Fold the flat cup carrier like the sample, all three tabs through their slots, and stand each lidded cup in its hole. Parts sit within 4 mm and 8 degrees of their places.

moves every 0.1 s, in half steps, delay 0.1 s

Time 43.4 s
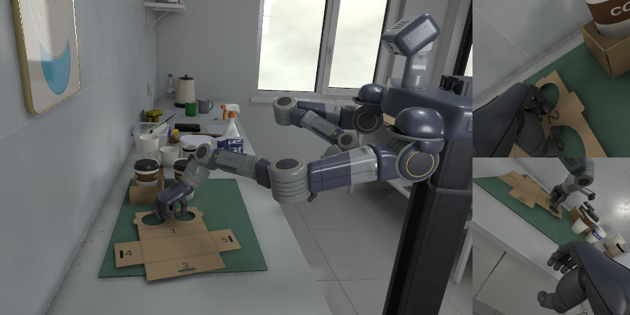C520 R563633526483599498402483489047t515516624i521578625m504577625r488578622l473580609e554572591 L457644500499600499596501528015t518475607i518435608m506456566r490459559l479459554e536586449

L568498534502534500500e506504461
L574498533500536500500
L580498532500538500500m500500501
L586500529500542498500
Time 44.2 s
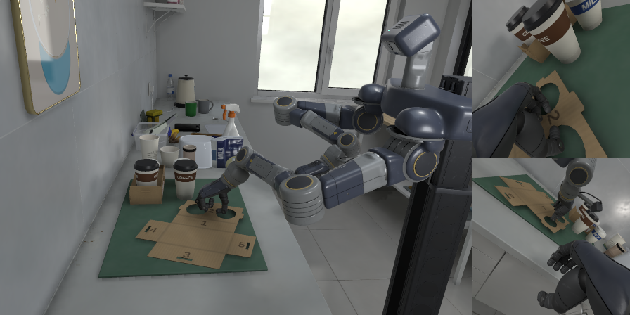C520 R563633526483599498402483489047t515516624i521578625m504577625r488578622l473580609e554572591 L490645513499600499596501472015t518475607i518435608m506456566r490458559l479459553e541590430

L589500510500548500500i501507497m500500499r500499499l500499499e518500461
L588500504500548498500i501506497m500500498r500499498l500499499e518496461
L583500499500546498500i501507497l500500499e518494461
L576498496500546498500t499496498e516488463
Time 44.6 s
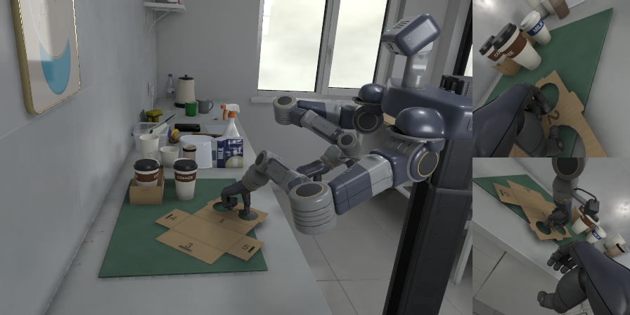C520 R563633526483599498402483489047t515516624i521578625m504577625r488578622l473580609e554572591 L509645515499600500579501439015t518475607i518435608m506455564r490458557l478458552e545590421

L571498491500546498500t499495497i501508496e517486465
L565500490500544498500t499496498i501507497e515482467
L559500487500540500500i501508497e514478472
R502500500 L552498486500538500500i501507497e514480473
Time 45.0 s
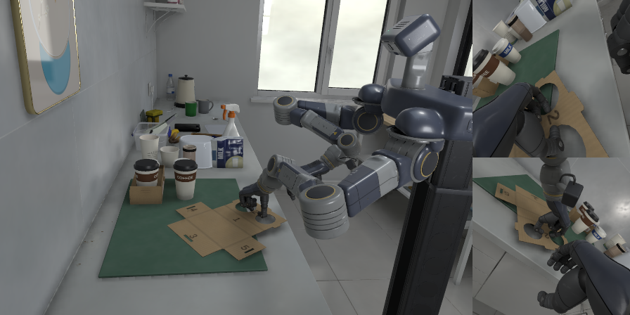C520 R563633526483599498402483489047t515516624i521578625m504577625r488578622l473580609e554572591 L525645514499600500554500416015t518475607i517435608m506455563r490458556l478458551e549587414

L546500487500538498500t498499498i501506498e512484476
L541500488500534498500i501505498m500500501r500500501e509482480
L532500487500530500500m500500502r500500502l501501501e508484485
L528498487500528500500m500500503l501501502
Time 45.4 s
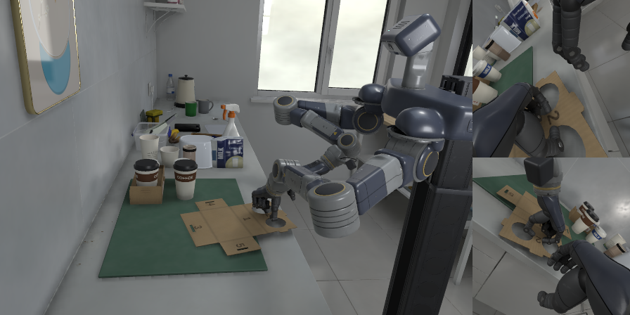C520 R563633526483599498402483489047t515516624i521578625m504577625r488578622l473580609e554572591 L536645510499600500527501404015t517475607i517435609m506455564r490458557l478459551e552582408

L523502490500522500500r500500502
L517504493500518500500
L514506496500512498500
L508506497500508498500
